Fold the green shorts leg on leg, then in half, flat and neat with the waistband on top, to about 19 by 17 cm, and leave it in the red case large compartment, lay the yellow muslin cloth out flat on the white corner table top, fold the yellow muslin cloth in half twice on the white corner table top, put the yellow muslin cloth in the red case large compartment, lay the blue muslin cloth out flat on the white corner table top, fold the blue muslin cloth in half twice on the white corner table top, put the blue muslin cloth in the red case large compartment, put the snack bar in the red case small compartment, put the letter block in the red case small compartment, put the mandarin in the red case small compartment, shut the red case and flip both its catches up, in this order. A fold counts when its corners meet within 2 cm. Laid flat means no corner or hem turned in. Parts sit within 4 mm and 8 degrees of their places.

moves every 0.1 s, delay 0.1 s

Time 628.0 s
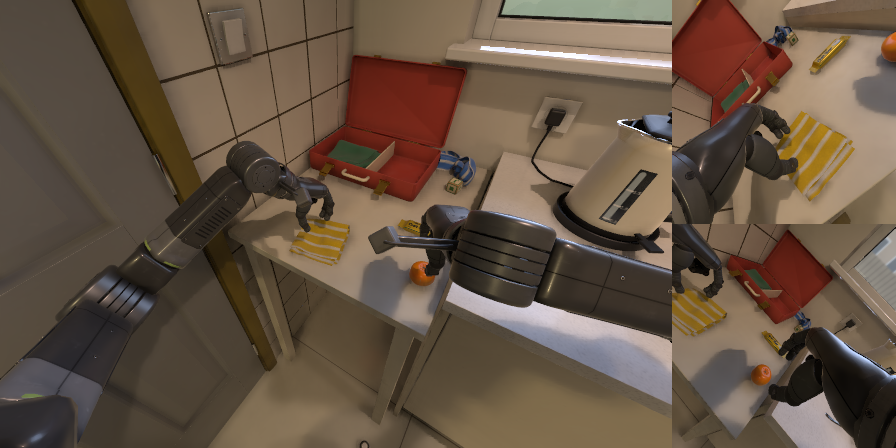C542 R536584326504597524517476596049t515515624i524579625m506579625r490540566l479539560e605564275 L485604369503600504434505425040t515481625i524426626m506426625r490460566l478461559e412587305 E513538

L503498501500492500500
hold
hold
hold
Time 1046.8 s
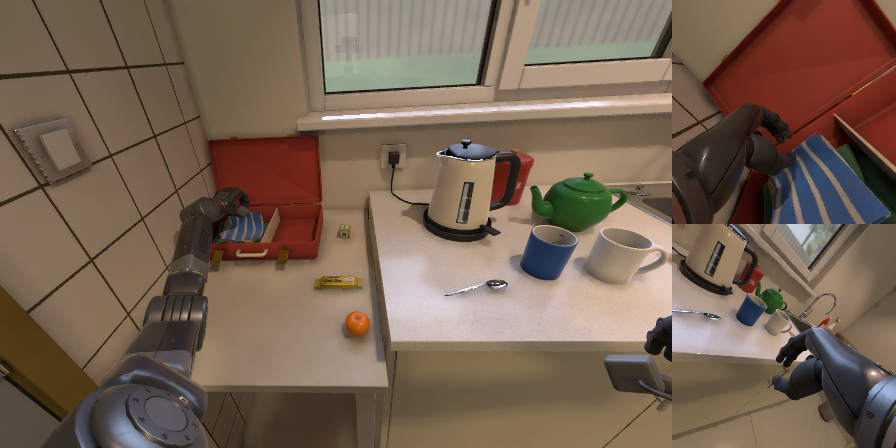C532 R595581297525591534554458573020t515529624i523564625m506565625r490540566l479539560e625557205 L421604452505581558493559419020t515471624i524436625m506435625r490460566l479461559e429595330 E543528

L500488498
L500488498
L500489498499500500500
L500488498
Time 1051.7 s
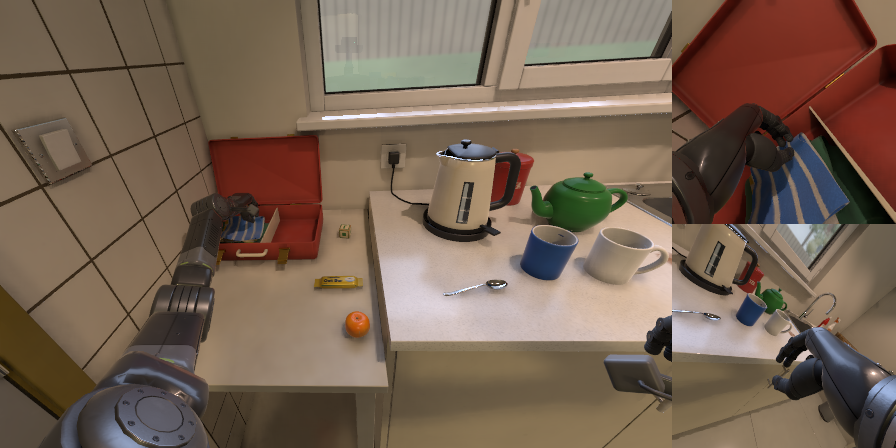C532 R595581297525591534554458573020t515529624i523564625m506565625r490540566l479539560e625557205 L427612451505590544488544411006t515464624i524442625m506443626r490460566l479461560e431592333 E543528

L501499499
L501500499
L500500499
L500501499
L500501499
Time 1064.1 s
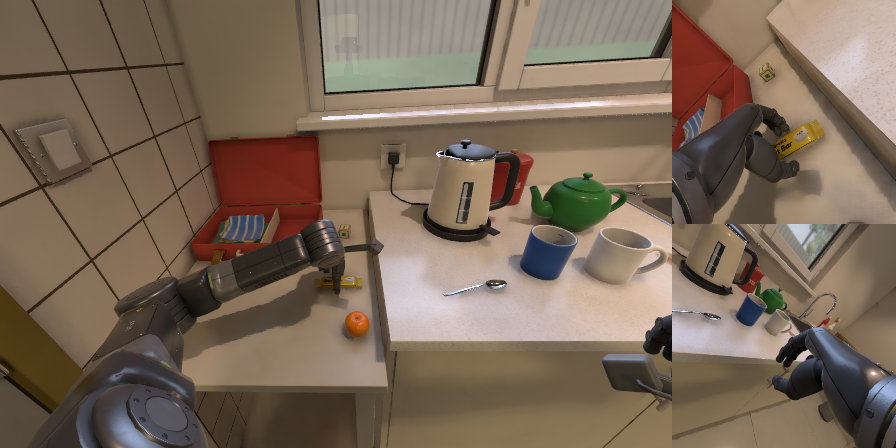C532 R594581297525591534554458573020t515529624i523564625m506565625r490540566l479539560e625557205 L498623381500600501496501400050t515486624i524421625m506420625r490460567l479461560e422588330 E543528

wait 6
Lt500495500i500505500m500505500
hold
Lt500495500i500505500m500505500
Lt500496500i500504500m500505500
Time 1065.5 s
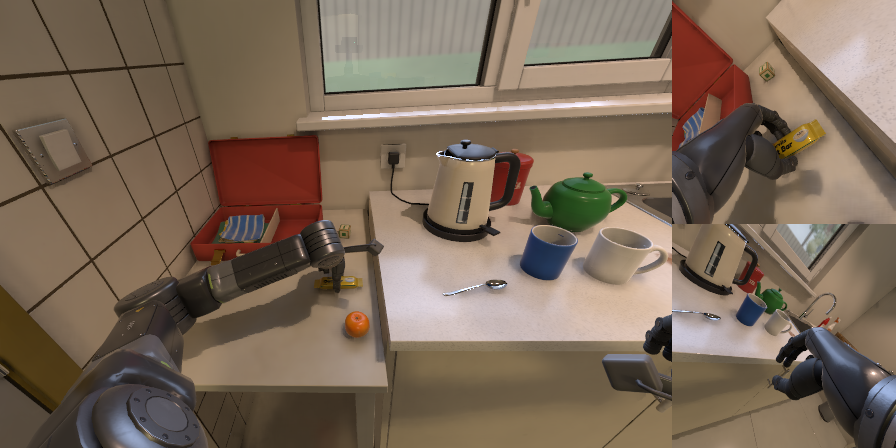C532 R594581297525591534554458573020t515529624i523564625m506565625r490540566l479539560e625557205 L498623381500600501496501400032t515478624i524431625m506431625r490460567l479461560e422588330 E543528

Lt500501500i500504500m500499500
Lt500497499i500499500m500501499r500500499l500500499
Lt500492499i500501500m500503499r500500498l500500498
Lt501488498i499503499m500506498r500500497l501500497
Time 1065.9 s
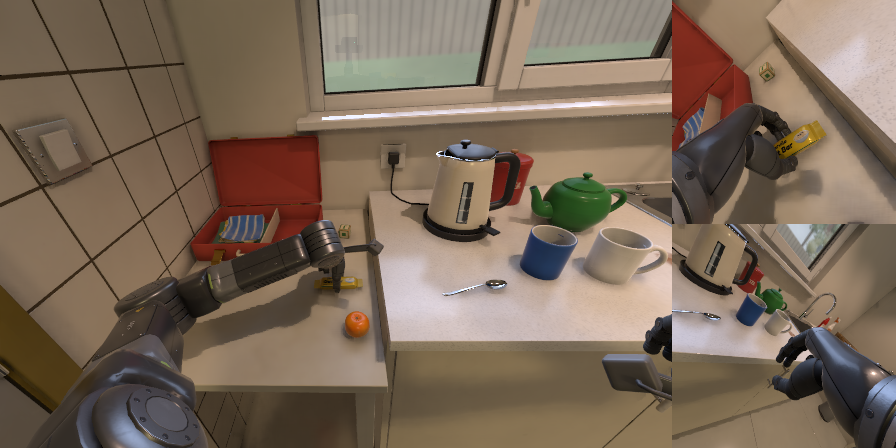C532 R594581297525591534554458573020t515529624i523564625m506565625r490540566l479539560e625557205 L498623381500600501496501400031t515477624i524431625m506432625r490460566l478461559e422588330 E543528

Li499505499r500500497
Lt501489498i499506499m500507498r500500497l501499497
Lr500500497
Lr500500497l500500498
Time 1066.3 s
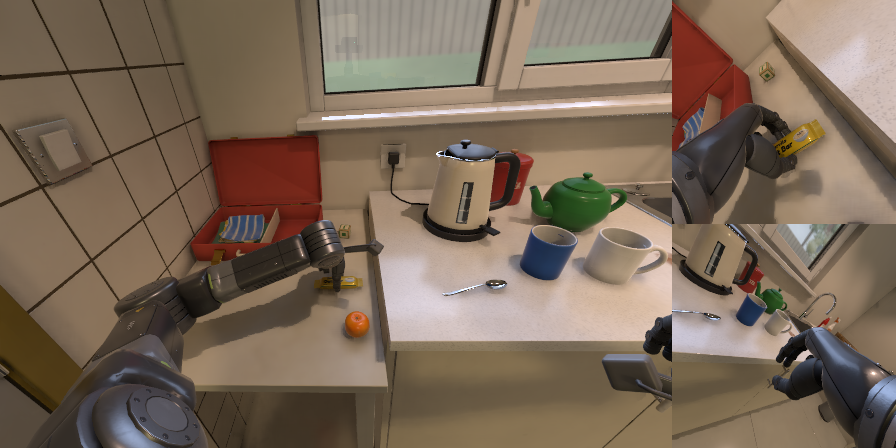C532 R594581297525591534554458573020t515529624i523564625m506565625r490540566l479539560e625557205 L498623381500600501496501400029t515476624i523432625m507432625r490460561l479460555e422588330 E543528

Lr500500497l500500498
hold
Lr500499497l500499498
L499498499
L499492499
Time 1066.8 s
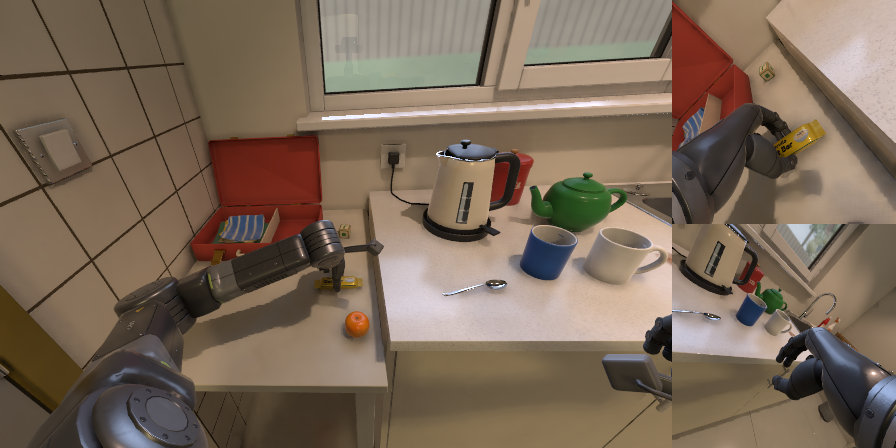C532 R594581297525591534554458573020t515529624i523564625m506565625r490540566l479539560e625557205 L498623381500600501496501400029t516476624i523432625m507432625r491459558l479460553e422588330 E543528

L499486499501500501500m499506498r499499499l500499499
L499478499
L499474500
L497472502r500499499l500499499
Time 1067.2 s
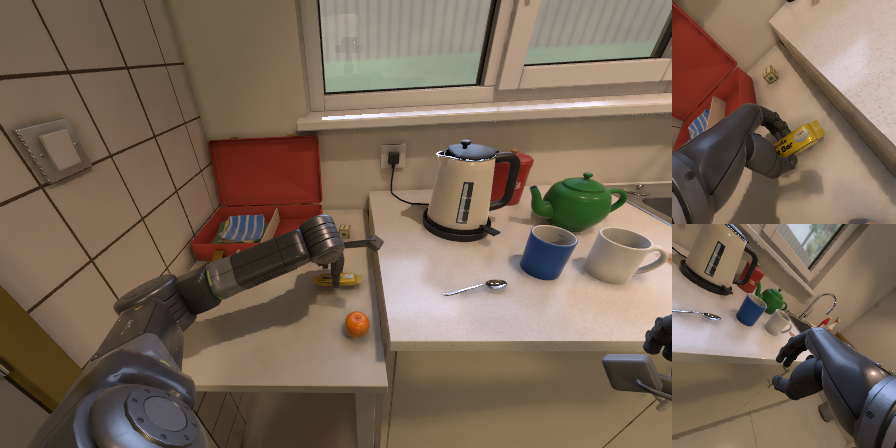C532 R594581297525591534554458573020t515529624i523564625m506565625r490540566l479539560e625557205 L497617381499600501496501400029t516476624i523432625m506432625r490459557l478459552e423586332 E543528

L495473503
L492474507
L488475511
L484477516
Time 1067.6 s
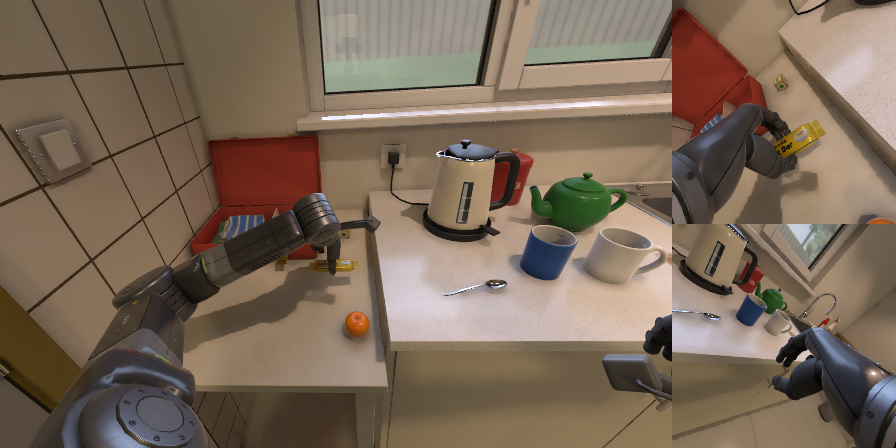C532 R594581297525591534554458573020t515529624i523564625m506565625r490540566l479539560e624557205 L494607384499600501496501400029t516476624i523432625m506432625r490458556l478458551e422582333 E543528

L481480519
L479483521
L480486521
L480490521
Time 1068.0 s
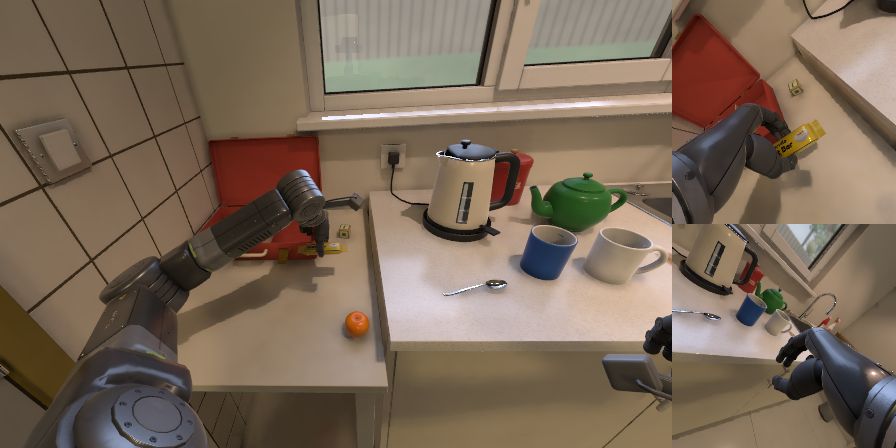C532 R594581297525591534554458573020t515529624i523564625m506565625r490540566l479539560e625557205 L487600392499600501496501400029t516476624i523432625m506432625r490458556l478458551e419577333 E543528

L481494521t500489498r500499500
L481497523
L481497524
L480497525
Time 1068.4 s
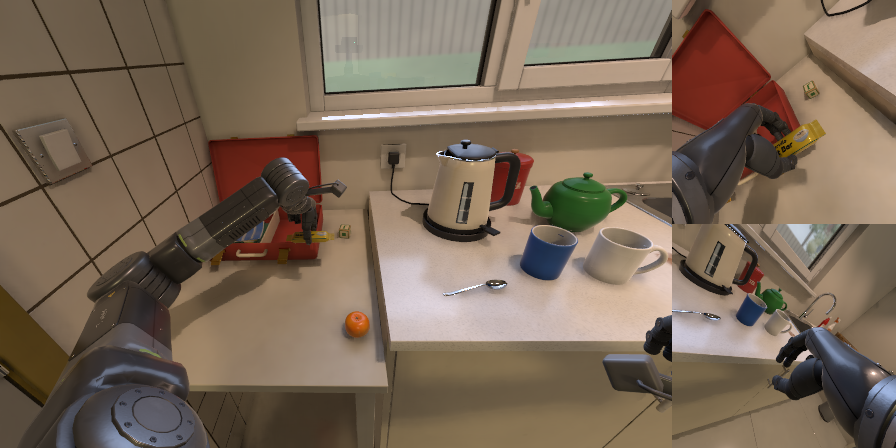C532 R594581297525591534554458573020t515529624i523564625m506565625r490540566l479539560e625557205 L479598402499600501496501400029t515476624i523432625m506432625r490457556l478458551e418575332 E543528

L480497525
L481497525
L482497524
L484498524
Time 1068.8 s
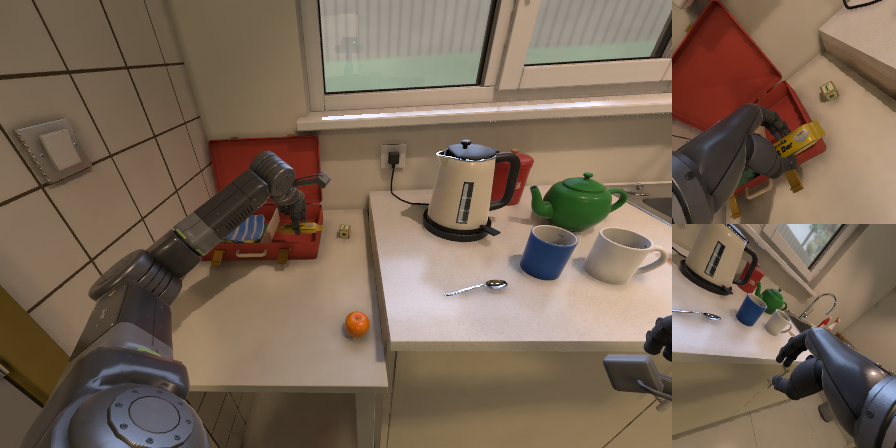C532 R595581297525591534554458573020t515529624i523564625m506565625r490540566l479539560e625557205 L471597413500600501496501400029t515476624i523432625m506432625r490457556l478458551e420575333 E543528

L486499522
L489501520
L491505518
L493513516
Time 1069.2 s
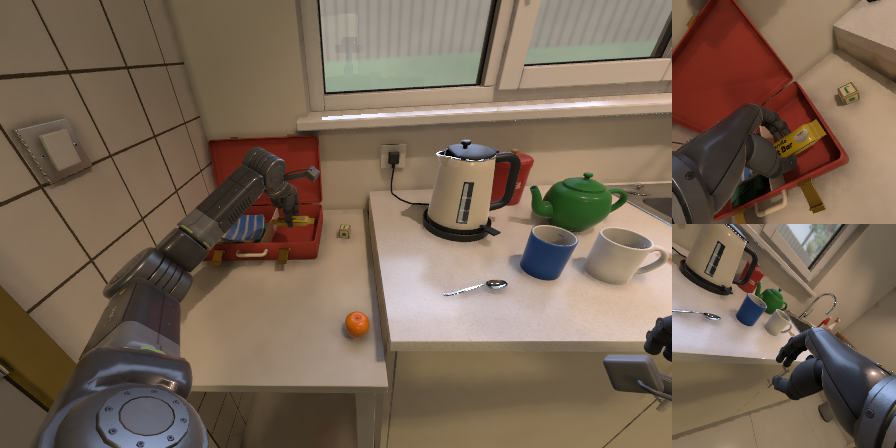C532 R595581297525591534554458573020t515529624i523564625m506565625r490540566l479539560e625557205 L466598422499600501496501400029t515476624i523432625m506432625r490457556l478458551e424576335 E543528

L494519514
L496520510
L497515507
L499507503
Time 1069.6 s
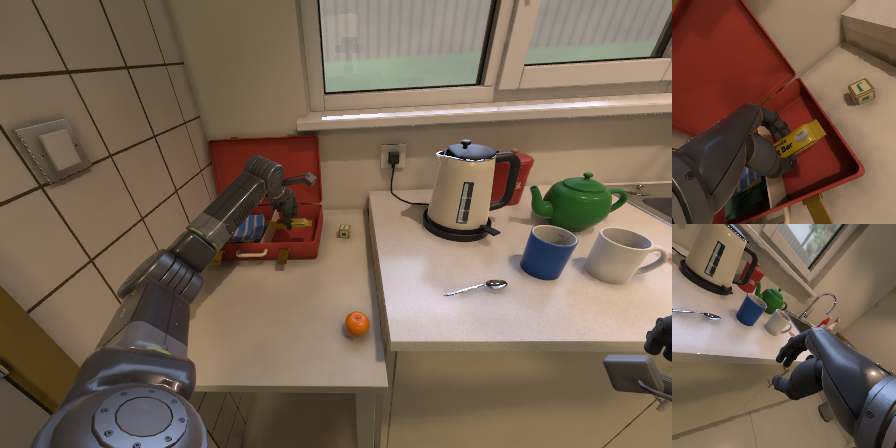C532 R595581297525591534554458573020t515529624i523564625m506565625r490540566l479539560e625557205 L463606428499600501496501400029t515477624i523432625m506432625r490457556l478458551e426579336 E543528

L500501500
hold
hold
hold
L500500499
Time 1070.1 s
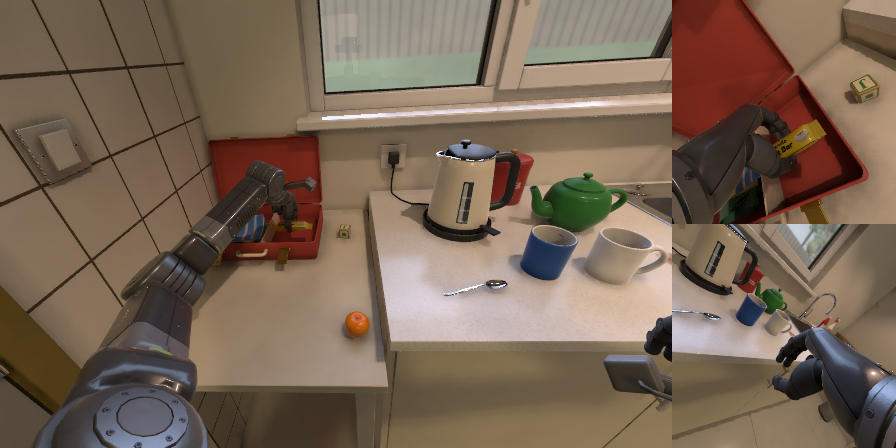C532 R595581297525591534554458573020t515529624i523564625m506565625r490540566l479539560e625557205 L463607428499600501496501400029t515477624i523432625m506432625r490457556l478458551e426579336 E543528

L500503498
L500508498e497500499
L501511499
L501514499
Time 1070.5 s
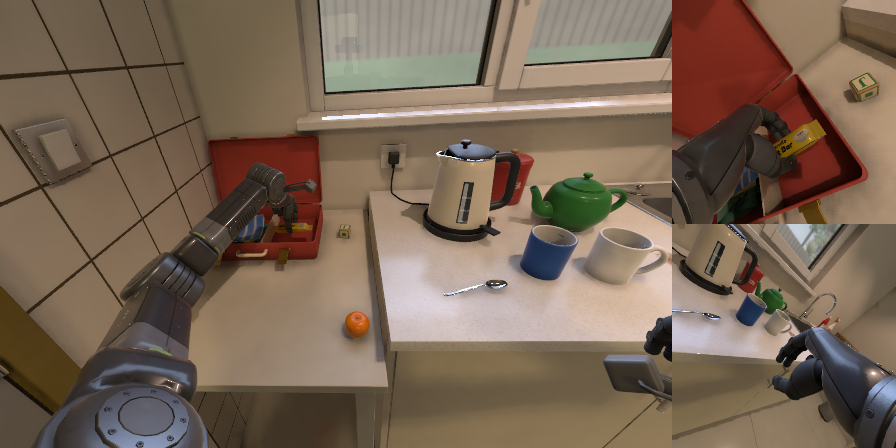C532 R595581297525591534554458573020t515529624i523564625m506565625r490540566l479539560e625557205 L463610428499600501496501400029t515477624i523432625m506432625r490457556l478458551e426579335 E543528

L501514499500500499500
L501513499
L501512499
L501510498t499489498
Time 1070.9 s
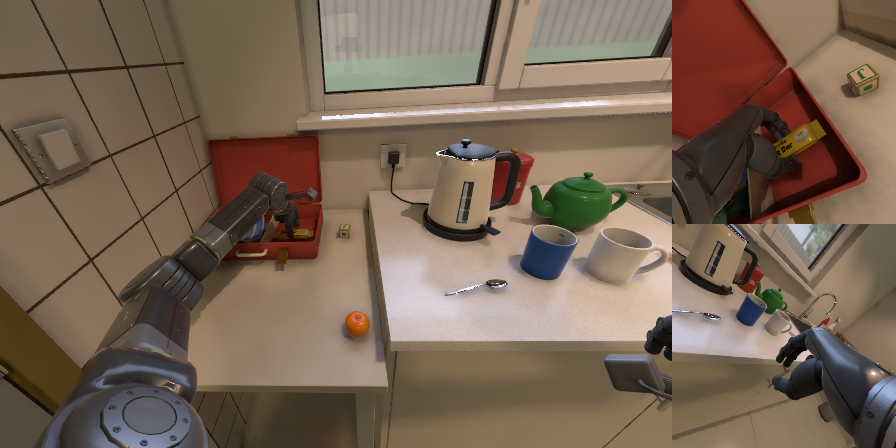C532 R594581297525591534554458573020t515529624i523564625m506565625r490540566l479539560e625557205 L464616428500600501496501400029t515477624i523432625m506432625r490457556l478458551e426581335 E543528

L500507499
hold
hold
hold
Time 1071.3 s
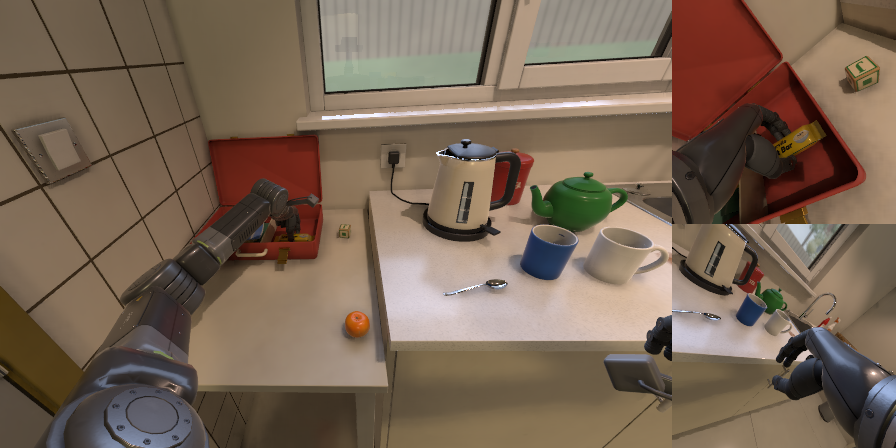C532 R594581297525591534554458573020t515529624i523564625m506565625r490540566l479539560e625557205 L464619428500600501496501400029t514477624i523432625m506432625r490457556l478458551e426582334 E543528

hold
L500499498
L500501498
L500501498t501488498m500506499
L501501499
L501501499
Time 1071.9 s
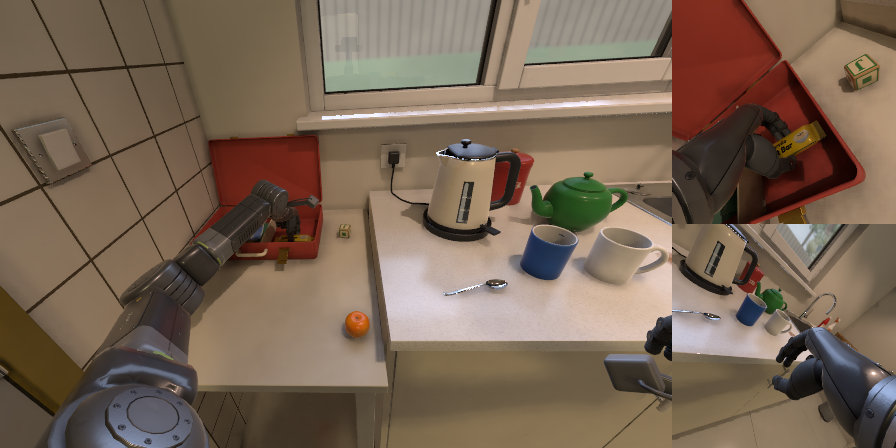C532 R594581297525591534554458573020t515529624i523564625m506565625r490540566l479539560e625557205 L464620428500600501496501400029t514476625i523432625m506432626r490457556l478458551e426582334 E543528

L501502499
L500501498
L500501498
L500501499
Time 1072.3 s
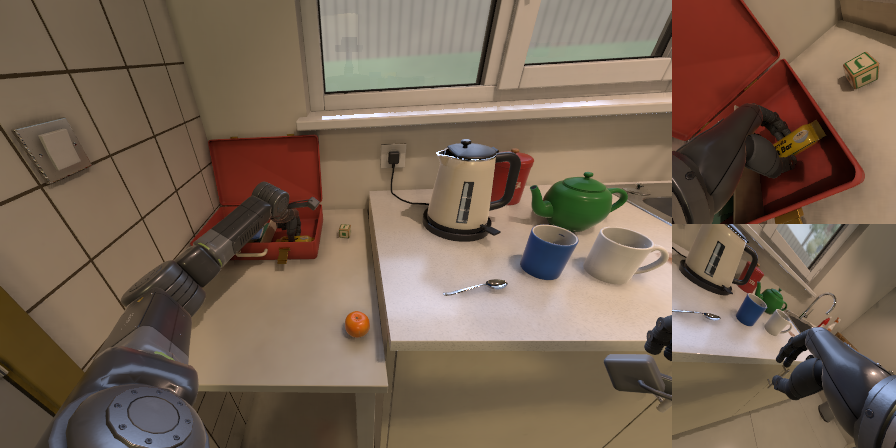C532 R595581297525591534554458573020t515529624i523564625m506565625r490540566l479539560e625557205 L464621428500600501496501400029t514476625i523432625m506432626r490457556l478458551e426583334 E543528

L500502499499500500500t502489497
L500498499500500500500
hold
hold
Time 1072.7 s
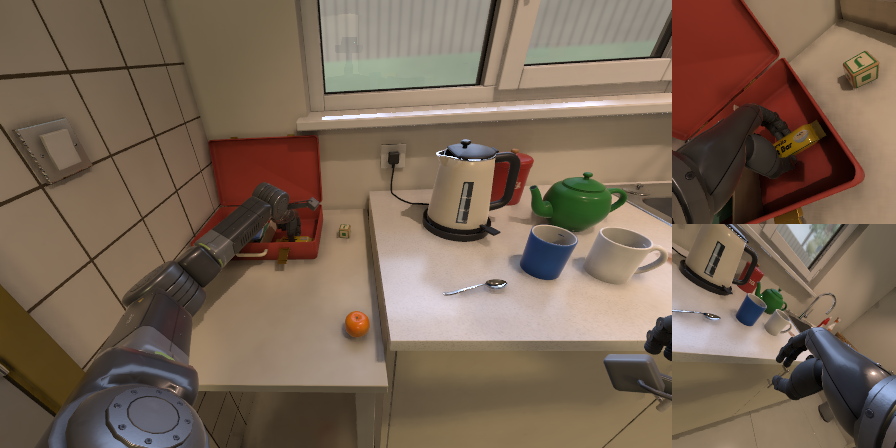C532 R594581297525591534554458573020t515529624i523564625m506565625r490540566l479539560e625557205 L464621429500600501496501400029t515476624i523432625m506432626r490457556l478458551e426583335 E543528

hold
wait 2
Lt501491498m500505498
Lt500497499i500502499m500502499
L500498498499500500500t500501500i500499500m500499500
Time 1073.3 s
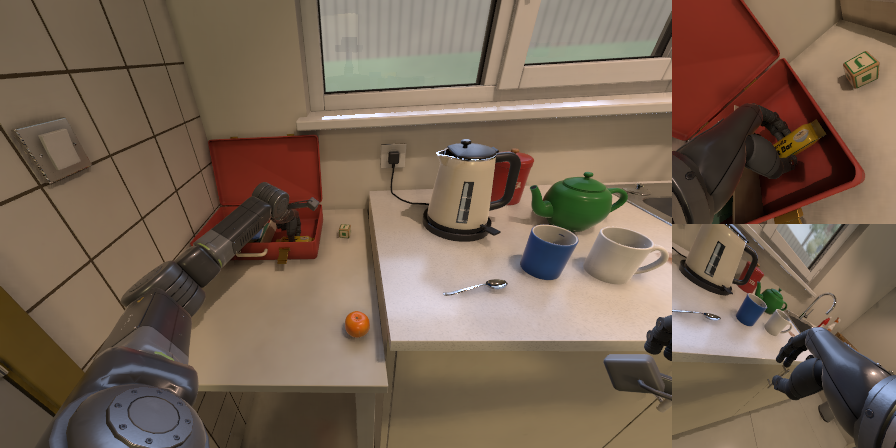C532 R594581297525591534554458573020t515529624i523564625m506565625r490540566l479539560e625557205 L464621428500600501496501400030t515477624i523432625m506433626r490457556l478458551e426583334 E543528

Li500498500m500498500
L501498499500500500500t500501500i500498500m500498500
Lt500502500i500497500m500498500
Lt500505500i500494500m500494500r500500501l500500501
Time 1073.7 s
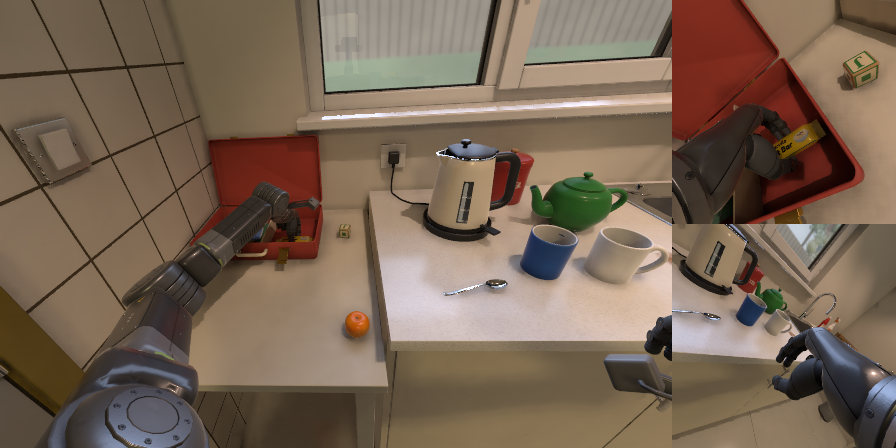C532 R595581297525591534554458573020t515529624i523564625m506565625r490540566l479539560e625557205 L464621428500600501496501400034t515479624i523430625m506430626r490457556l478458551e426583334 E543528

Lm500494500r500503503l501502503
Lt500502500r500502506l501502506
Lr500501504l500501503
Lr500500502l501502503
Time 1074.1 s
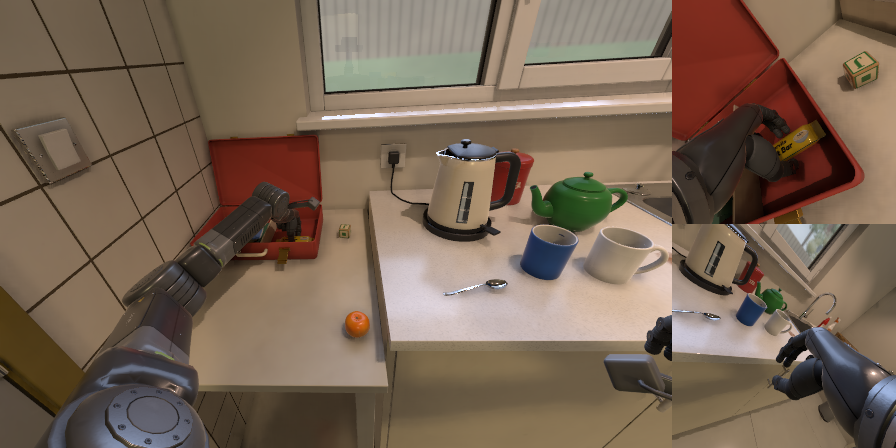C532 R595581297525591534554458573020t515529624i523564625m506565625r490540566l479539560e625557205 L464621428500600501496501400043t515483624i523424625m506424626r490459561l478460556e426583334 E543528

Lr500500502l501502503
hold
Lr500500502
Lr500500502l500499501
Lr500500502
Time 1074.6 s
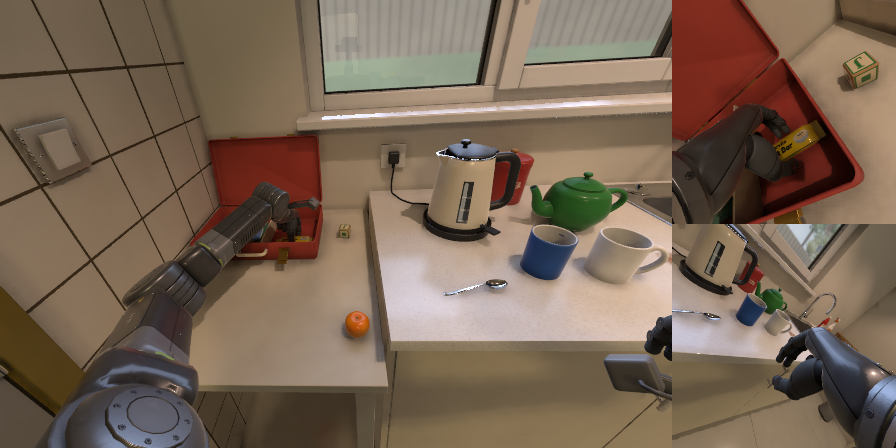C532 R594581297525591534554458573020t515529624i523564625m506565625r490540566l479539560e625557205 L464621428500600501496501400043t515483624i523424625m506424626r490459564l479461559e426583334 E543528

L500496498r500500502
L499493498
L499487499
L499482499
L500479499501500500500
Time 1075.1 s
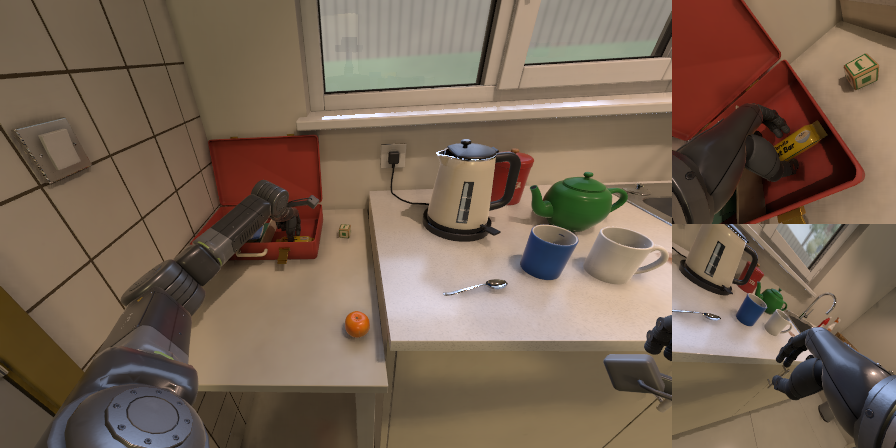C532 R594581297525591534554458573020t515529624i523564625m506565625r490540566l479539560e625557205 L464618428500600501496501400043t515483624i523424625m506424626r490459566l479461559e426582335 E543528

L500478498
L501475499501500500500t500505500i500495500m500495499
L503473500502501500500t500507500i500492500m500493499
L506473500502502500500m500494500
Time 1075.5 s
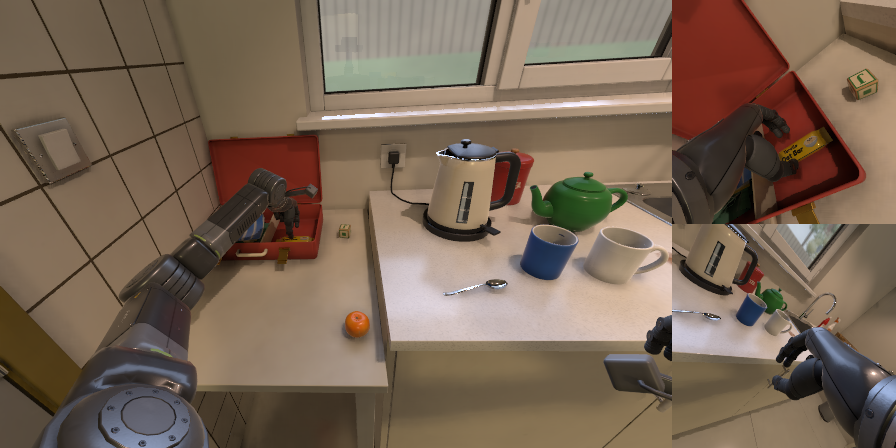C532 R594581297525591534554458573020t515529624i523564625m506565625r490540566l479539560e625557205 L464609428500600502496502400049t515485624i523422625m506421625r490459566l479461559e426579336 E543528

L509474501502502500500
L511479501502502500500
L513487502502502500500
L515493502501503500500
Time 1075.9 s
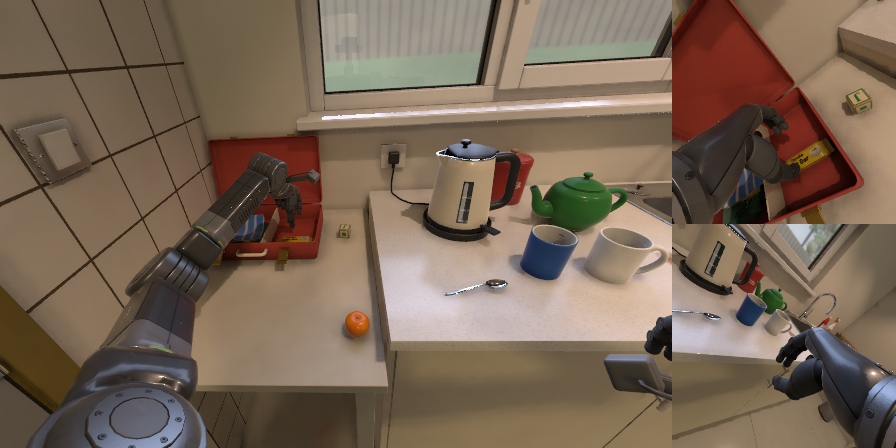C532 R595581297525591534554458573020t515529624i523564625m506565625r490540566l479539560e625557205 L468601429500600505493505400057t515489624i523417625m506417625r490459566l479461559e429578338 E543528

L517497502501503500500
L520498502501503500500
L523499503501503500500
L524499503501504500500
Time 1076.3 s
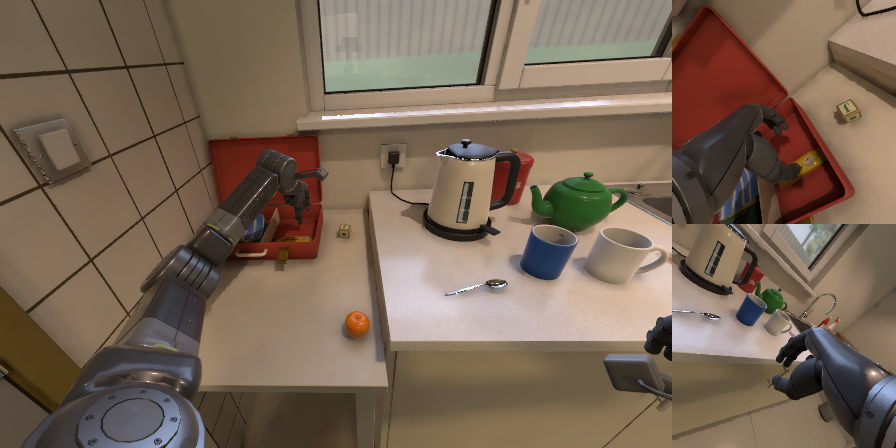C532 R594581297525591534554458573020t515529624i523564625m506565625r490540566l479539560e625557205 L475600431501600506489506401057t515489624i523417625m506417625r490459566l479461559e435579340 E543528

L525498503502504500500
L525498504502503500500
L525498504501503500500
L525499503501503500500
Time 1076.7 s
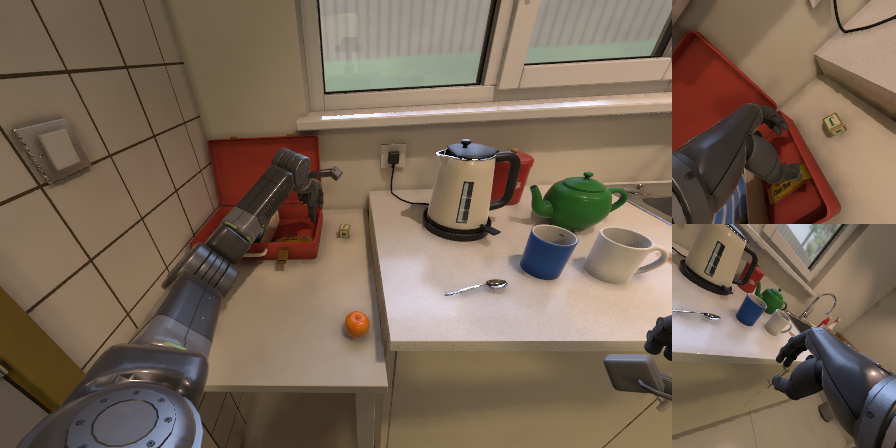C532 R594581297525591534554458573020t515529624i523564625m506565625r490540566l479539560e624556205 L485600433501600507484508402057t515489624i523417625m506417625r490459566l479461559e443579342 E543528

L523499502501503500500
L521501502501503500500
L521503503
L522508503501502499500
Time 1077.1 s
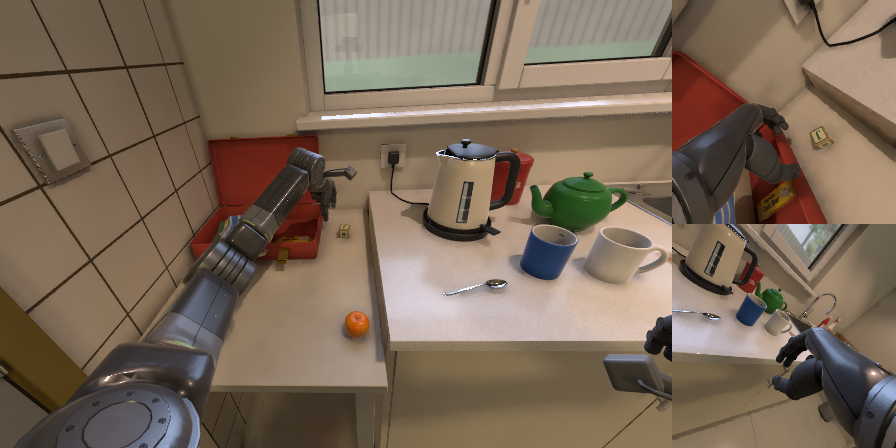C532 R594581297525591534554458573020t515529624i523564625m506565625r490540566l479539560e624556205 L494601435501600508480508402057t515489624i523417625m506417625r490459566l479461559e450579343 E543528

L521513503501502499500
L517516502500502500500
L513518501500502500500
L508518500
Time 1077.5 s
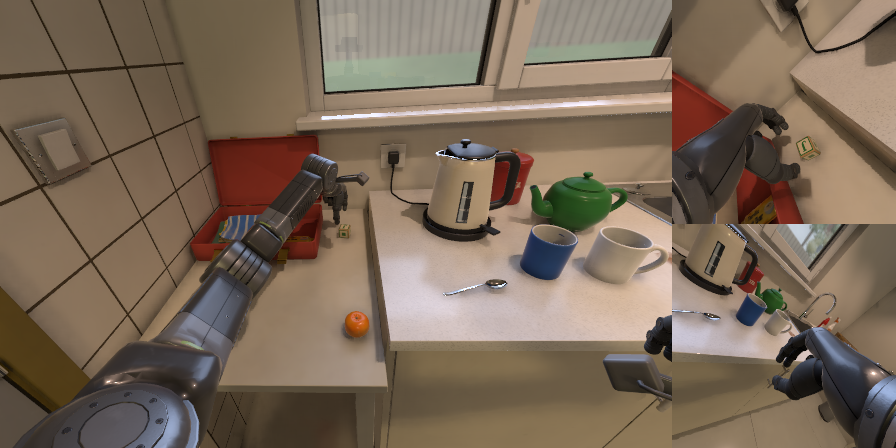C532 R594581297525591534554458573020t515529624i523564625m506565625r490540566l479539560e624556205 L502607436502600508478508403057t515489624i523417625m506417625r490459566l479461559e456581344 E543528

L504519499
L501519499
L500519498
L500517498
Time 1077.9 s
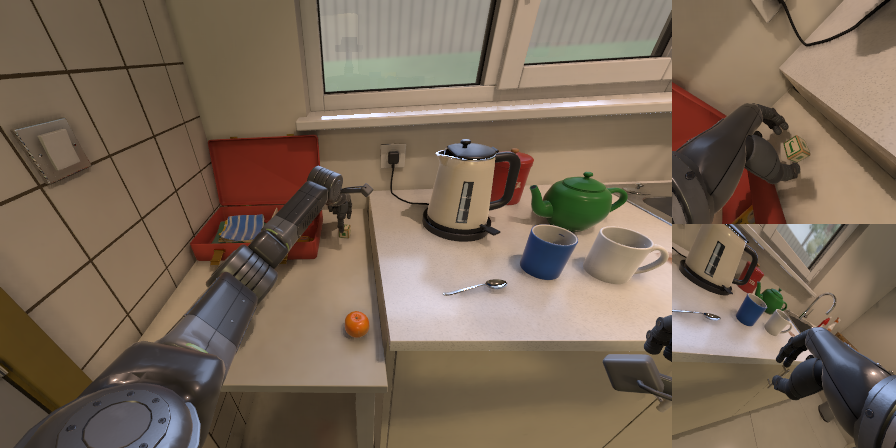C532 R594581297525591534554458573020t515529624i523564625m506565625r490540566l479539560e624556205 L504615436502600508477508403057t515489624i523417625m506417625r490459566l479461559e456584343 E543528

L500514498
L500509499
hold
L500500498
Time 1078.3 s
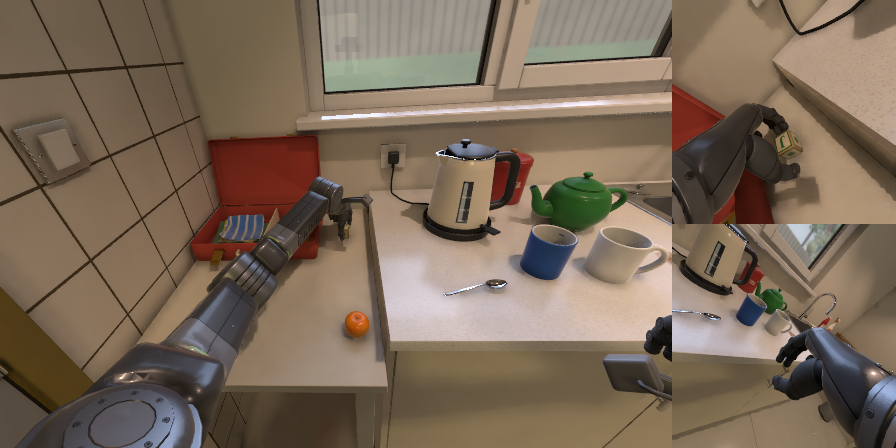C532 R594581297525591534554458573020t515529624i523564625m506565625r490540566l479539560e624556205 L504621436502600508477509403057t515489624i523417625m506417625r490459566l479461559e456586342 E543528

hold
hold
Lt500497500i500502500m500502500
Lt500494500i500505500m500505500
Lm500505500
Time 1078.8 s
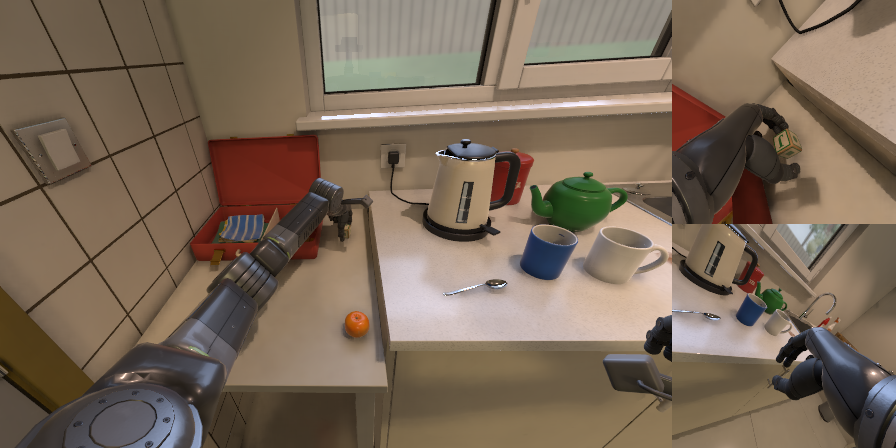C532 R594581297525591534554458573020t515529624i523564625m506565625r490540566l479539560e624556205 L504621436502600508477509403055t515488624i523418625m506418625r490459566l479461559e456586342 E543528

Lt500495500i500505500m500505500
L500498499t500496500i500505500m500505500
Lt500496500i500505500m500505500
Lt500497500i500505500m500505500
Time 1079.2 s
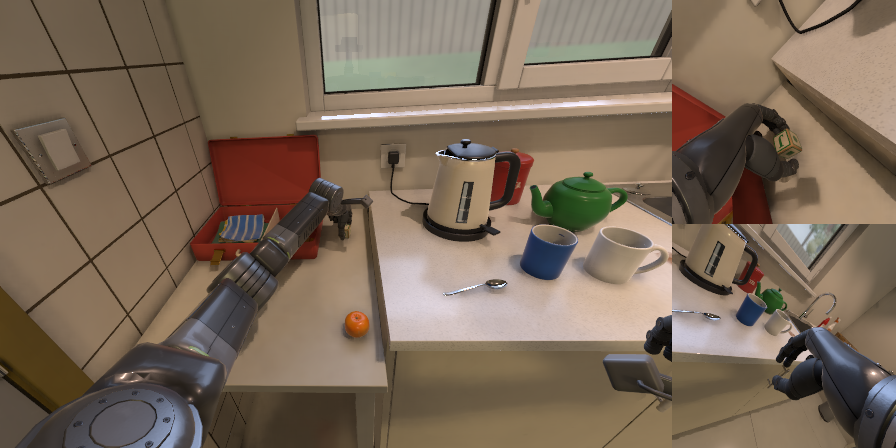C532 R594581297525591534554458573020t515529624i523564625m506565625r490540566l479539560e624556205 L504621436502600508477509403042t515482624i523425625m506425626r490459566l479461559e456586342 E543528

Lt500496500i500505500m500505500
Lt500496500i500505500m500506500
Lt500496500i500505500m500505500
Lt500501500i500505500m500503500
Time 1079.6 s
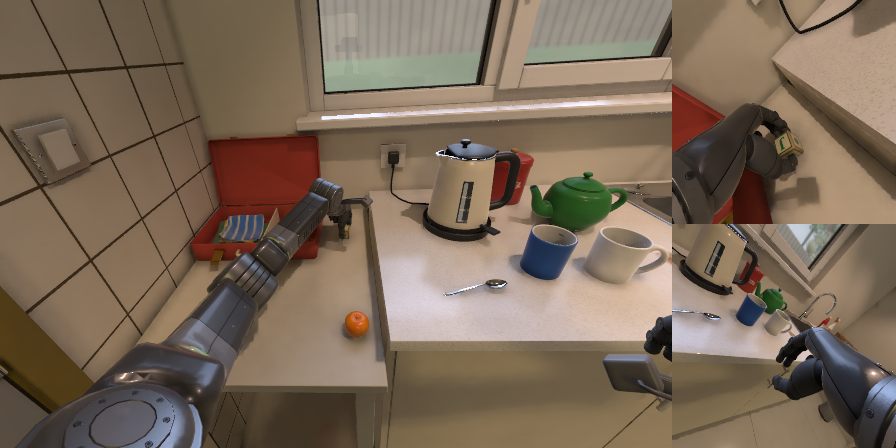C532 R594581297525591534554458573020t515529624i523564625m506565625r490540566l479539560e624556205 L504621436502600508477509403032t515478624i523430625m506431626r490459566l479461559e456586342 E543528

Lt500497499i500501499m500502499
Lt501492498i500502499m500503498r500500498l500500499
Lt501486498i500503499m500504498r500500497l500500497
Lt501488498i499504499m500505498l501500497
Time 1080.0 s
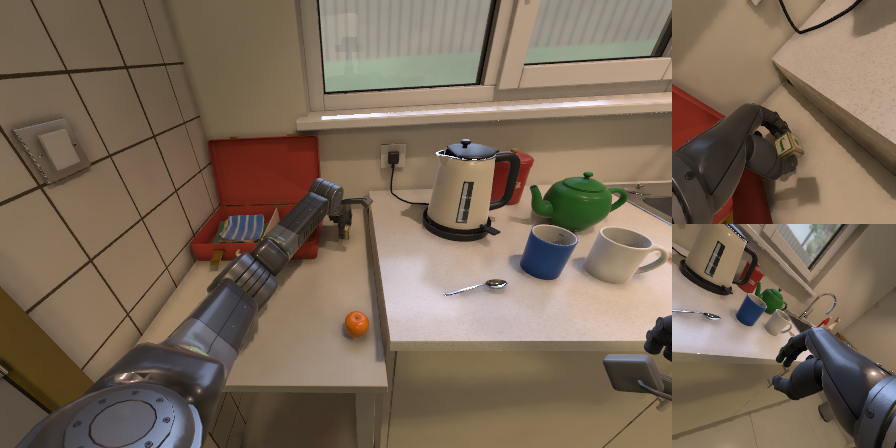C532 R594581297525591534554458573020t515529624i523564625m506565625r490540566l479539560e624556205 L504621436502600508477509403030t515478624i524432625m506432625r490459565l479461559e456586342 E543528

Li499505499m500506498r500500497
Li499506499r500500497l501499498
Ll500500498
Lr500500497l500500498
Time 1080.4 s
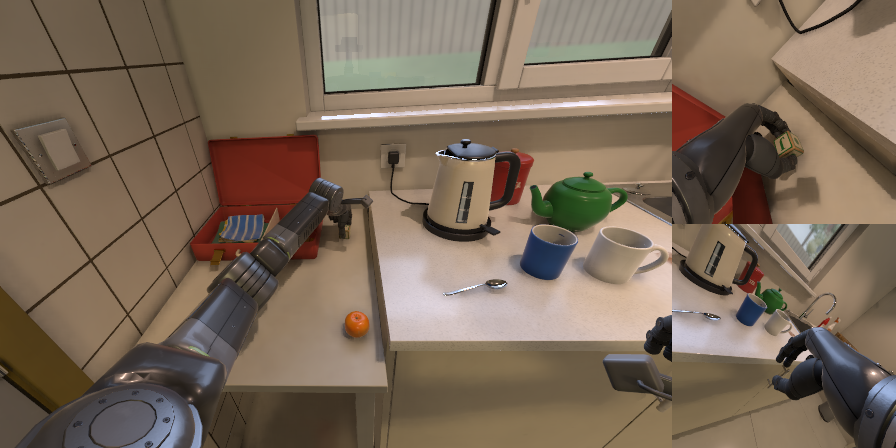C532 R594581297525591534554458573020t515529624i523564625m506565625r490540566l479539560e624556205 L504621436502600508477509403030t515477624i523432625m507432625r490460560l479460554e456586342 E543528

hold
Lr500499497l500499498
hold
L500496499
L500492499r499499498l500499499
L500486499
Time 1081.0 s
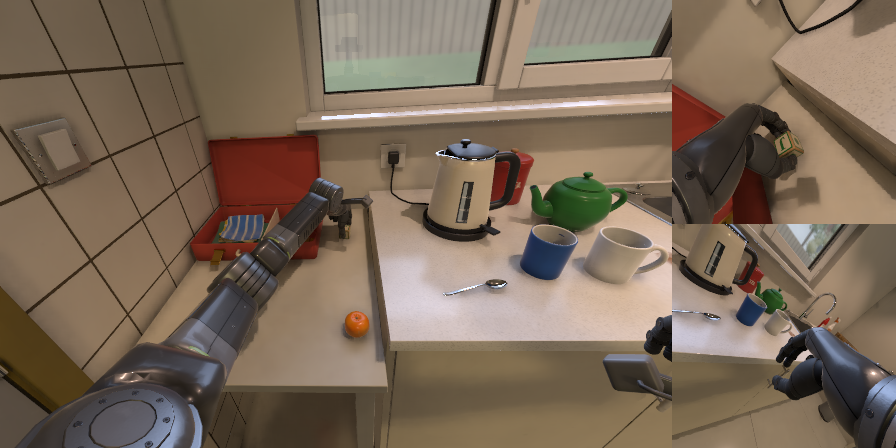C532 R594581297525591534554458573020t515529624i523564625m506565625r490540566l479539560e624556205 L504620436502600508477509403030t515477624i523432625m507432625r490459557l479459552e456586342 E543528

L500481499
L500477499
L499476499
L498476499
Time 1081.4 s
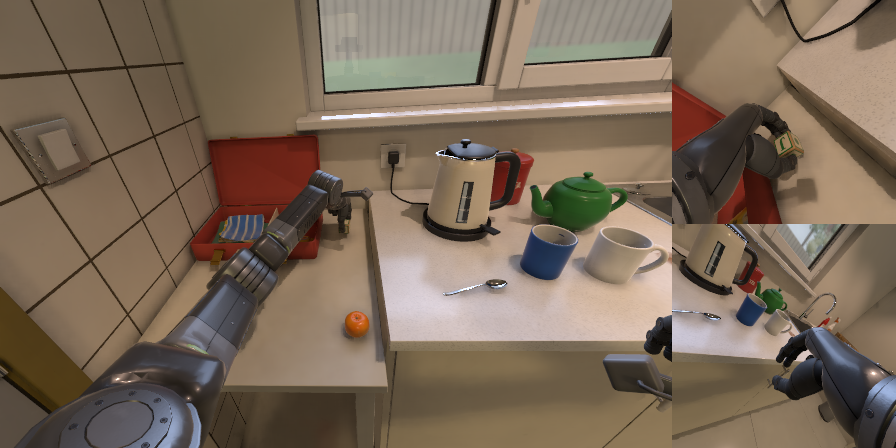C532 R594581297525591534554458573020t515529624i523564625m506565625r490540566l479539560e624556205 L504613436502600508477509403030t515477624i523432625m507432625r490458556l478459551e457583343 E543528

L496477499
L492478500500499501500e496488503
L486478502500498500500
L482480502500498500500
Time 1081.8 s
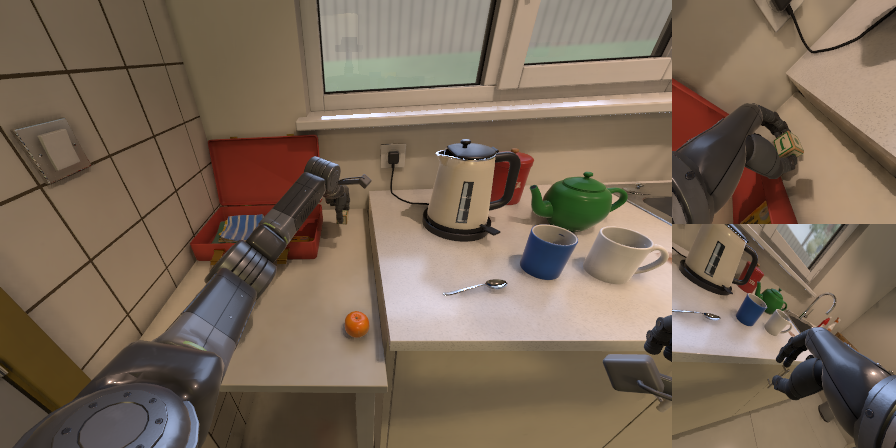C532 R594581297525591534554458573020t515529624i523564625m506565625r490540566l479539560e624556205 L501605437501600508478509403029t515477624i523432625m507432625r490458556l478459551e455578344 E543528

L479484502500498500500
L478488503500498500500
L478493504500498500500
L476497504500497500500
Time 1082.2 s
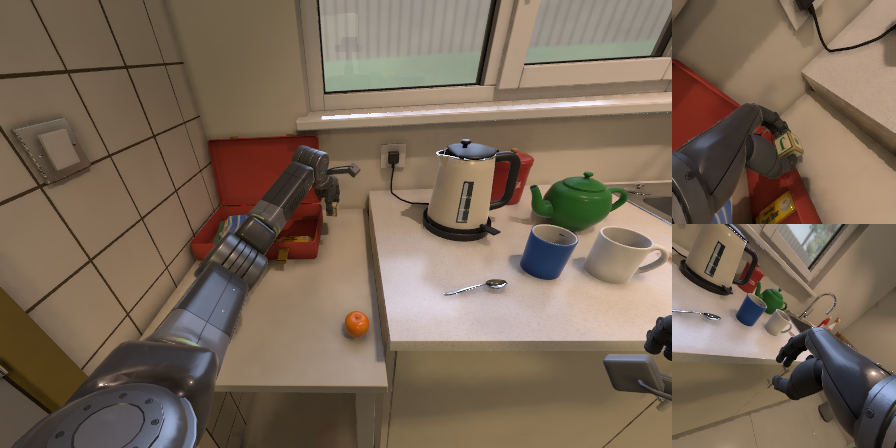C532 R594581297525591534554458573020t515529624i523564625m506565625r490540566l479539560e624556205 L493599439502600508481508402029t515477624i523432625m507432625r490458556l478459551e451576344 E543528

L474499504501497500500
L473500505501497500500
L474501505500497500500
L478502504500496500500
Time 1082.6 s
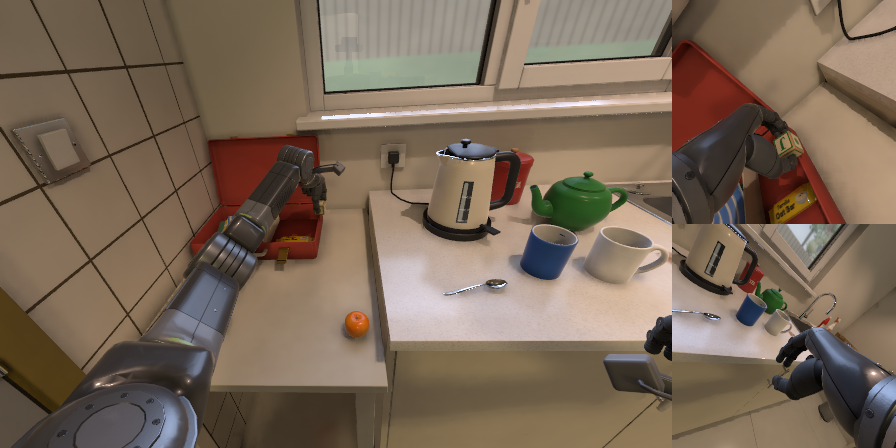C532 R594581296525591534554458573020t515529624i523564625m506565625r490540566l479539560e624556205 L482600441501600509485509402029t515477624i523432625m507432625r490458556l478459551e447575344 E543528

L482502503500496500500
L487506502500497501500
L491511502500497500500
L495518501
